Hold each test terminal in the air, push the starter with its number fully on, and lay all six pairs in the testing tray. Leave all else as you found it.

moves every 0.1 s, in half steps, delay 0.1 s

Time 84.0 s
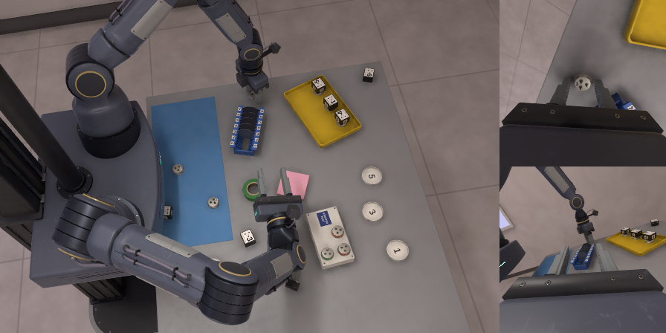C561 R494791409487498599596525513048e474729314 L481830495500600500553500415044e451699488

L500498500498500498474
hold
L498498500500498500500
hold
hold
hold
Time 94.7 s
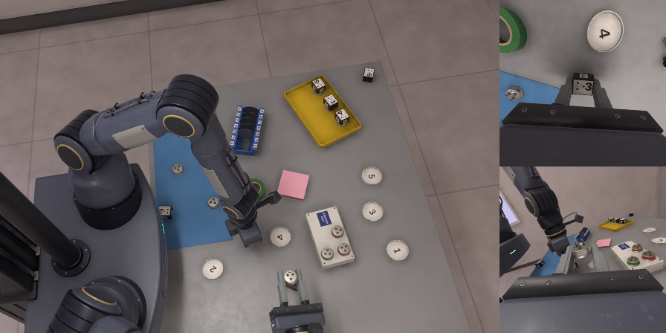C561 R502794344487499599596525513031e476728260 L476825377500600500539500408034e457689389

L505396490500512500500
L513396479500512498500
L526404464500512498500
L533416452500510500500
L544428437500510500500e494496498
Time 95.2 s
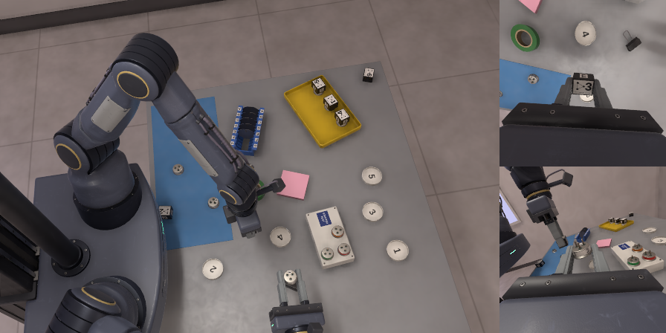C561 R502793344487499599596525513031e476728260 L479797372501600499529499404034e442673398

L549440429498512500500e507506487
L555454422498512500500e520518473
L555466418498512500500
L557484418500512498500
L553498424500510498500
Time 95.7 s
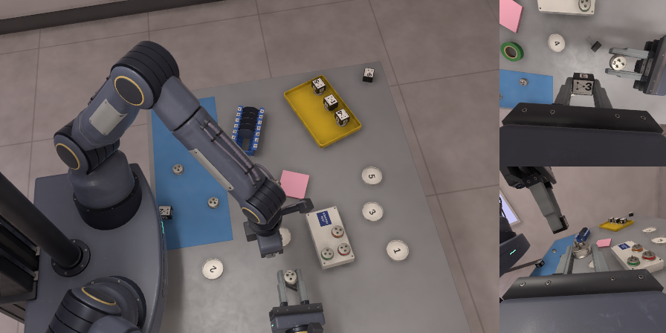C561 R502794344487500599596525513031e476728260 L493782353500600498519498402034e444675393

L540506439498508498500
L527504458
L513502481498502498500
L504500494
hold
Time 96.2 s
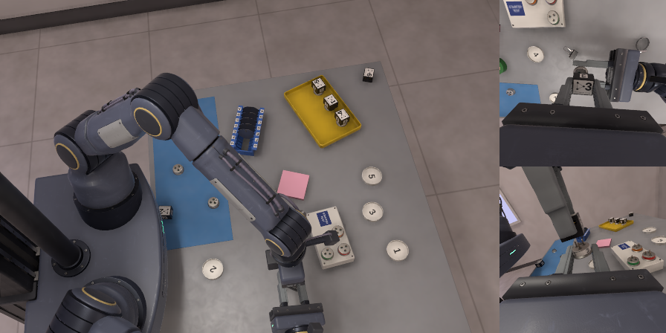C561 R502793344487500599596525513031e476728260 L502783338501600498513498401034e450683383

hold
L496506504
L496514506
L498514506502502500500
L498510504
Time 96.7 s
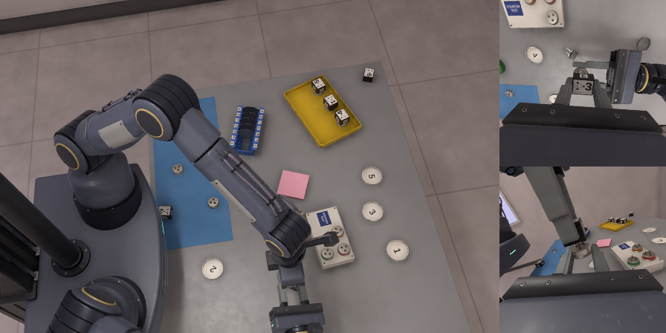C561 R502793344487499599596525513031e476728260 L503785339501600498512497401034e451684383

L498510502500500500500
L498512502
hold
R498496502500500500500
L496504502
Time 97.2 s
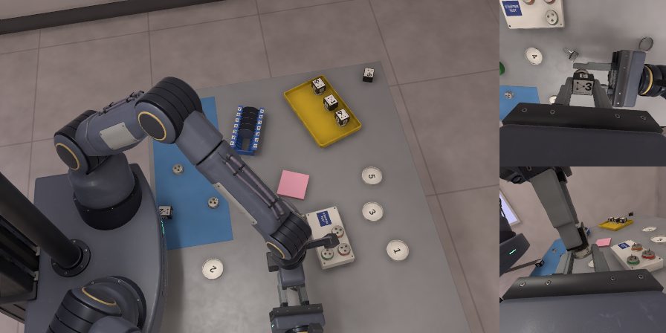C561 R502794344487500599596525513031e476728260 L503787339501600498512498401034e452685383

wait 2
L498512502
L498522502
L496528502
R496490504 L496530502
L496530502
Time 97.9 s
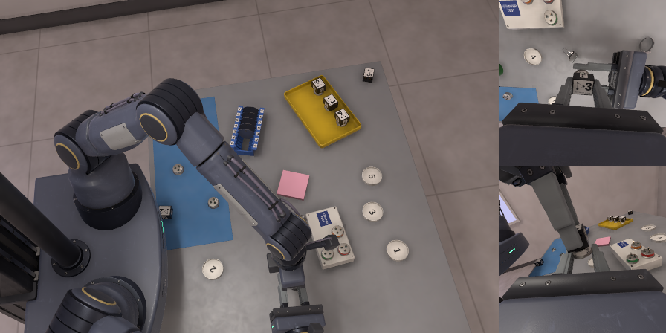C561 R502795343487501599596525512030e476728260 L503788339501600498512498401034e452686382

hold
L496510504
L496498504
L496490504
L496486502
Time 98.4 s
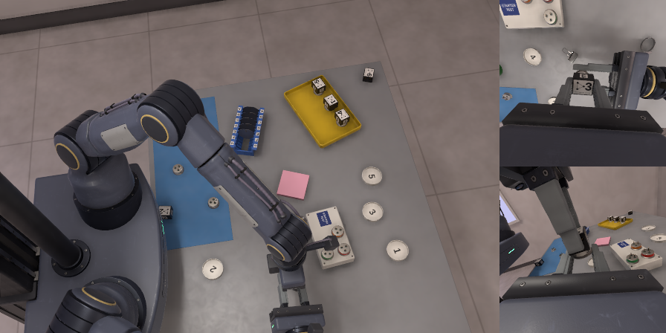C561 R502794344487501599596525512030e476728260 L503789339501600498512498401034e452686382

L496488502
hold
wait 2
R498504500498500500517
hold
L498496500
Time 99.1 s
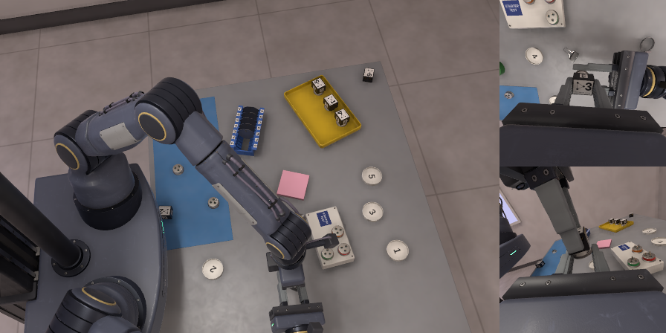C561 R502793344487499599596524513031e476727260 L503787339501600498512498401034e452685382

hold
hold
hold
L495496516
L493492543
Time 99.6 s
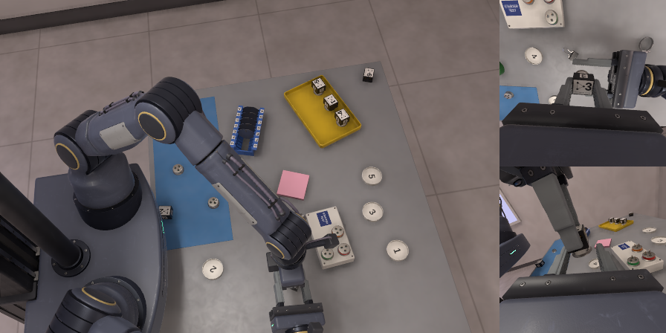C561 R502793344487500599596525513048e476727260 L503787339501600498512498401034e452685383

R497500514500500500500 L493488571500498500500
R492500535 L496490592500496500500
R490500559 L505496606502494500500
R487500575 L517506609502492500500
R485500581500500500500 L525512609500490502500
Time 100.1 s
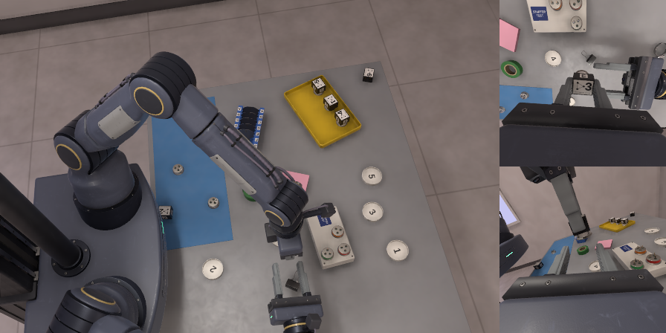C561 R501794348487500599596525513048e478728262 L502785354501600498514498401034e449680394

R486502583 L528516612500490502500
R489502571 L528514610500490500500
R490500555 L527516608502490498500
R492498535 L527516608502490500500
R495500516 L527516608502492500500
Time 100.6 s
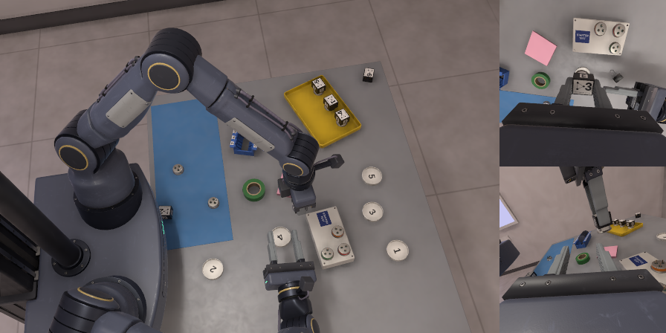C561 R499794369487500599596525513048e483732270 L511789386501600499523498403034e452682408

L530516612500492500500
L529516608500490500500
L528516610500490500500
L527514606502492500500
L527514608502492500500
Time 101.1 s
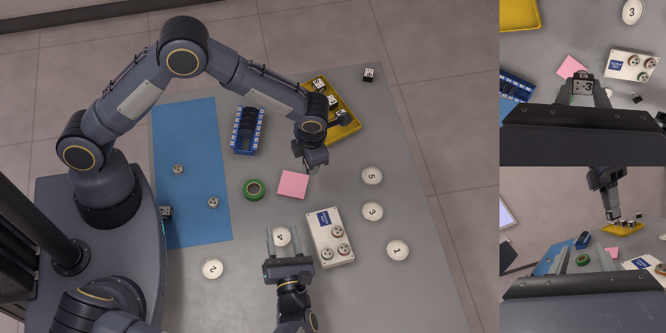C561 R498794371487500599596525513048e483732271 L519794414500600499531499405034e456688421

L529516608502490500500
L530516610500490500500
L527516608500490500500
L525526603502492498500
L524544595502492498500
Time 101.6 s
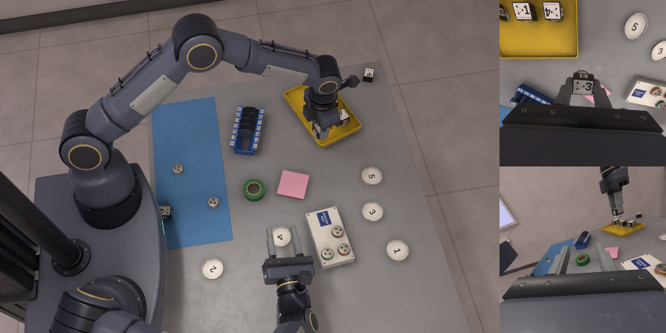C561 R498794371487500599596525513048e483732271 L527799443500600499539499408034e460700433

L519566573500492500500
L511584541500492500500
L505586518502494500500
L500576504
L498554498
